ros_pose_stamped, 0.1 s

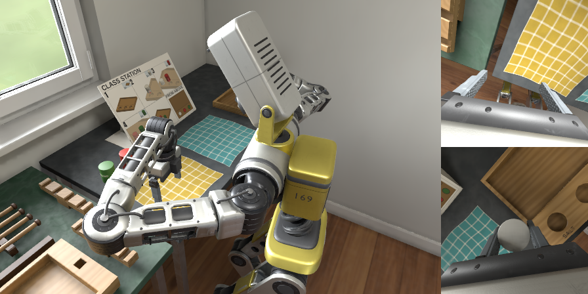R 287 -527 993, 29 -28 -91, -71 -71 -1, 52. L 320 118 1005, 0 0 -100, 0 -100 0, 110. Base. Camera -68 696 1660, 29 -75 -60, -93 -36 0
right_pose: {position: {x: 0.2865, y: -0.5272, z: 0.9933}, orientation: {x: 0.903, y: -0.375, z: 0.193, w: 0.076}}
right_gripper: {position: 0.0523}
left_pose: {position: {x: 0.3201, y: 0.1179, z: 1.0046}, orientation: {x: -1.000, y: 0.000, z: 0.001, w: 0.000}}
left_gripper: {position: 0.1100}
base: {forward: 0.0000, left: 0.0000, turn_left: 0.000}

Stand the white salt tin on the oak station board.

right_pose: {position: {x: 0.2870, y: -0.5267, z: 0.9941}, orientation: {x: 0.903, y: -0.375, z: 0.193, w: 0.077}}
right_gripper: {position: 0.0327}
left_pose: {position: {x: 0.3198, y: 0.1183, z: 1.0047}, orientation: {x: -1.000, y: 0.000, z: 0.000, w: 0.000}}
base: {forward: 0.0000, left: 0.0000, turn_left: -0.089}
